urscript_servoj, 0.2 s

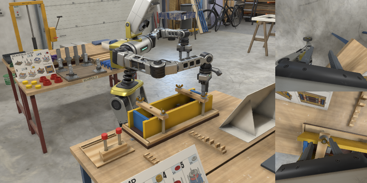R joints 83 18 -77 65 -102 96 49, 557 -107 993, 2 0 -100, -6 -100 0, 52. L joints 85 102 -78 130 -84 95 109, 269 399 1031, 0 0 -100, 99 -15 0, 50. Torso joints 451. Base. Camera 857 -1526 1604, -43 81 -39, 89 45 -5
servoj([1.4442, 0.3190, -1.3465, 1.1406, -1.7778, 1.6714, 0.8521]) # right
rq_move(135) # right
servoj([1.4802, 1.7870, -1.3532, 2.2704, -1.4722, 1.6543, 1.9109]) # left
rq_move(138) # left
set_torso([0.451])
set_base([0.000, 0.000, 0.0000])

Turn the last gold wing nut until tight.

servoj([1.4255, 0.3471, -1.3483, 1.2862, -1.7690, 1.6866, 0.9146]) # right
servoj([1.4794, 1.7869, -1.3542, 2.2683, -1.4732, 1.6533, 1.9091]) # left
set_base([0.000, 0.000, -0.0002])
